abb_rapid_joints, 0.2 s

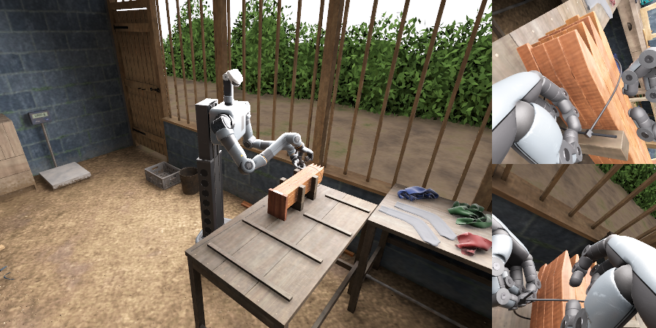R joints 34 17 -38 103 25 -78 12, 585 17 991, 7 -5 -100, 76 65 2, 7, tips 17 30 108, 25 62 109, 6 44 75, -13 40 67. L joints 3 12 -11 101 71 -58 58, 541 30 932, -8 -100 3, -81 8 57, 0, tips 15 -41 108, 24 -49 109, 6 -45 63, -14 -43 56. Torso joints 728. Base. Camera 719 -1724 1815, -27 86 -44, 95 30 0
T_ROB_R: MoveAbsJ [33.7,17.1,-37.9,103.3,24.5,-78.1,12.2], vmax, fine, tool0;
T_ROB_R: g_MoveTo 6.6;
T_ROB_R: Set_thumb [17.4,29.9,107.8];
T_ROB_R: Set_index [25.3,62.0,108.7];
T_ROB_R: Set_middle [5.6,44.0,74.5];
T_ROB_R: Set_ring [-13.1,40.2,66.8];
T_ROB_L: MoveAbsJ [2.6,12.0,-10.8,101.2,71.4,-57.5,57.6], vmax, fine, tool0;
T_ROB_L: g_MoveTo 0.0;
T_ROB_L: Set_thumb [15.4,-40.5,108.1];
T_ROB_L: Set_index [24.1,-48.9,108.8];
T_ROB_L: Set_middle [5.6,-45.2,63.1];
T_ROB_L: Set_ring [-13.5,-42.5,56.0];
Set_torso [727.9];
Set_base [0.0,0.0,0.0];

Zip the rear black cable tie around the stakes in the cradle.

T_ROB_R: MoveAbsJ [34.1,15.2,-37.0,101.3,20.7,-80.0,19.0], vmax, fine, tool0;
T_ROB_R: g_MoveTo 6.7;
T_ROB_R: Set_thumb [17.0,30.0,107.1];
T_ROB_R: Set_index [25.2,61.9,108.6];
T_ROB_R: Set_middle [5.6,44.0,74.7];
T_ROB_R: Set_ring [-13.3,40.1,66.1];
T_ROB_L: MoveAbsJ [2.4,12.2,-11.0,102.6,70.0,-57.6,59.7], vmax, fine, tool0;
T_ROB_L: Set_thumb [18.8,-49.2,103.3];
T_ROB_L: Set_index [23.2,-41.1,103.6];
T_ROB_L: Set_middle [5.6,-45.0,63.7];
T_ROB_L: Set_ring [-13.3,-41.8,56.7];
